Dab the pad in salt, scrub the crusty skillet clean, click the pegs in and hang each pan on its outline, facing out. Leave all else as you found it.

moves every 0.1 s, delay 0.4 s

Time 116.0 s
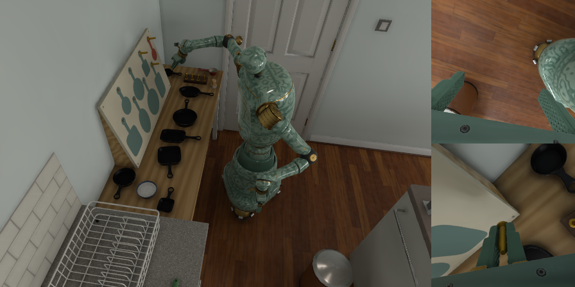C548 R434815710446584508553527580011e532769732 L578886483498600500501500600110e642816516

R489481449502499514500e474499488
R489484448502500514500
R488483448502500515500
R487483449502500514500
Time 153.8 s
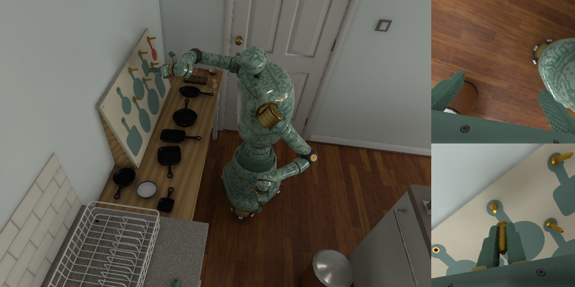C548 R416754608407526527535533588011e474760660 L579885480498600500498500600110e642817515

B520515528
B514511520
B508506511
hold
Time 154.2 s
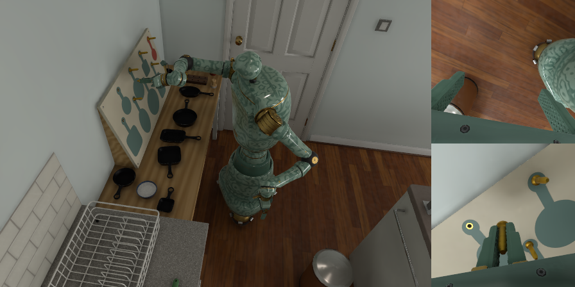C548 R408755581405526518526532591011e461760638 L583886470498600500488500599110e643817510

hold
hold
hold
hold
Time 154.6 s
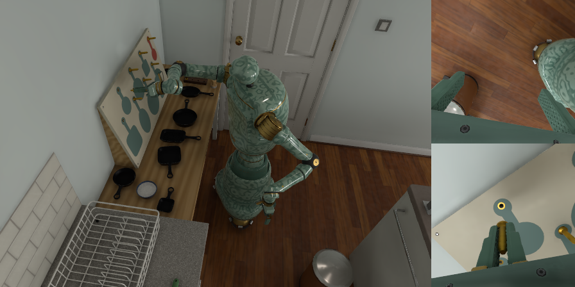C548 R405755566404526513521532592011e456760629 L586886464498600500483500599110e643817508

hold
R499499501
R490499502
R481500504
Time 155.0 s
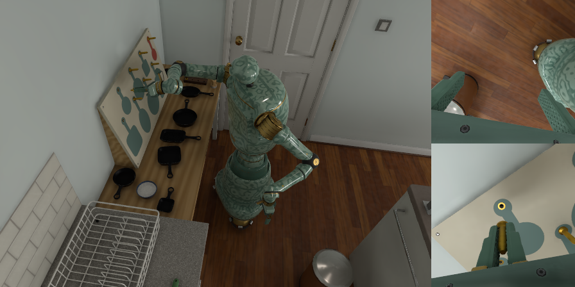C548 R405755567404526513521532592011e457760629 L586886464498600500483500599110e643817509

R477500505
R479500505
R488499503
hold
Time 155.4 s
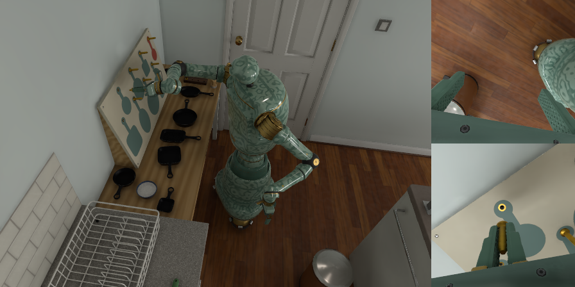C548 R401755567404526513522532592011e457760630 L586886464498600500483500599110e643817509

hold
hold
R492502501
R484505502
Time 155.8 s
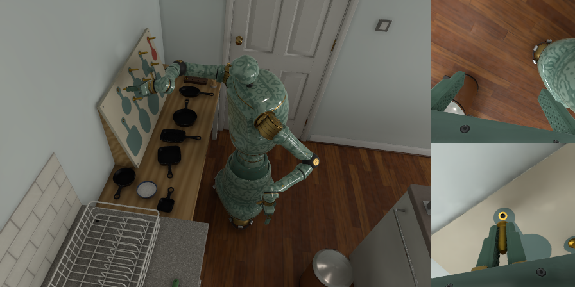C548 R395755569404526513521532592011e457759631 L586886464498600500483500599110e643817509

R481505503
R484504503
R486503502
R487503502
R485504503
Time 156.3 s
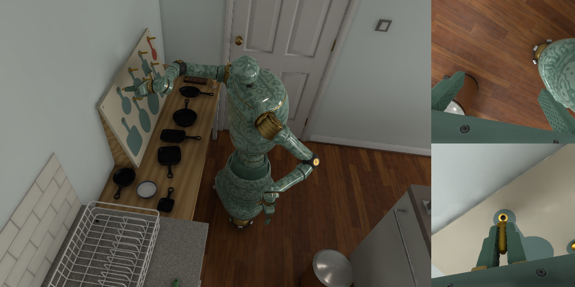C548 R391756569404526513522532592011e457760631 L586886464498600500483500599110e643817509

R483504503
R489503502
R496501501
hold
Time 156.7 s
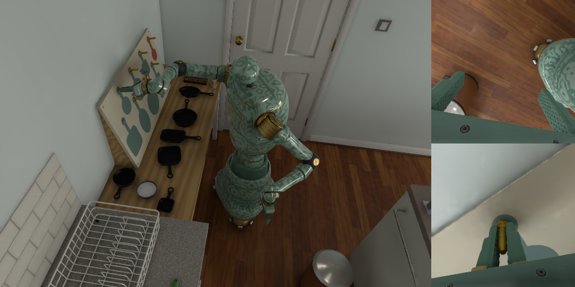C548 R385758570404526513521532592011e457760631 L586886464498600500483500599110e643817509

hold
hold
R500500501
R502499500
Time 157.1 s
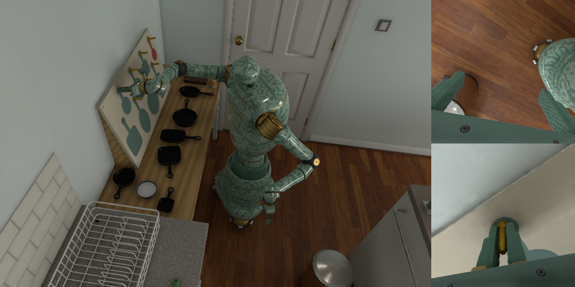C548 R383758570404526513521533592011e457760631 L586886464498600500483500599110e643817509

R503499500
hold
hold
R502499500500500500514
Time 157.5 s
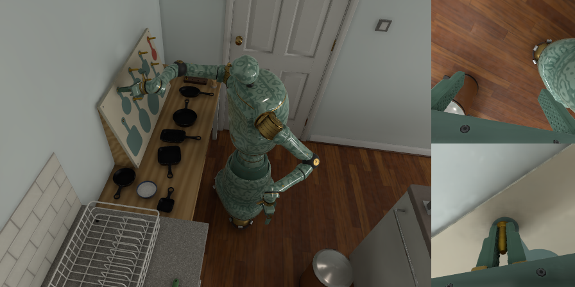C548 R383758570404526513521533592011e456760631 L586886464498600500483500599110e643817509

R500500500
hold
R501500500
R510497499
R522494498
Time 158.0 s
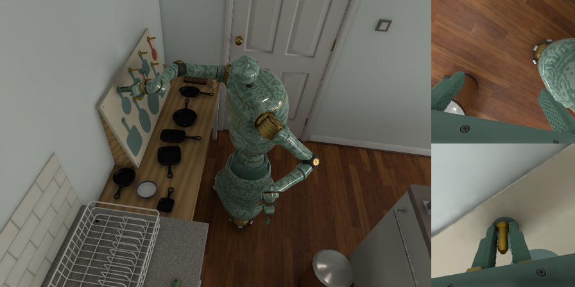C548 R383758570404526513521533592025e456760631 L586886464498600500483500599110e643817509

R536490497500501500500e500498500
R543491501500501498500e500498502
R537500519499502495500e500502517
R527511540498503491500e501505534
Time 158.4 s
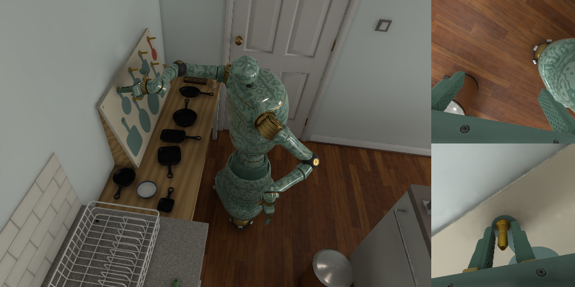C548 R388757570404526513521533592025e456760631 L586886464498600500483500599110e643817509

R519519552498504488500
R516521554498504487500
R516522553498504487500
R517522553498504487500
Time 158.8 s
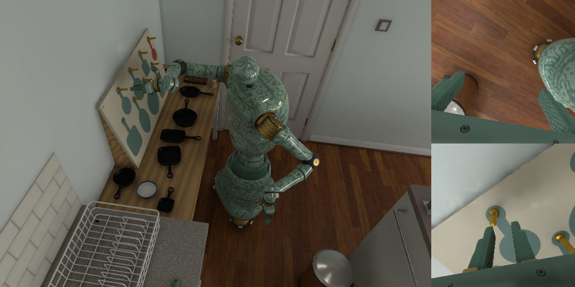C548 R403757577406532514525532591025e457761638 L586886464498600500483500599110e643816508

R517523554498505487500
R516523553497505487500
R516524553497504486500
R517524553497504486500
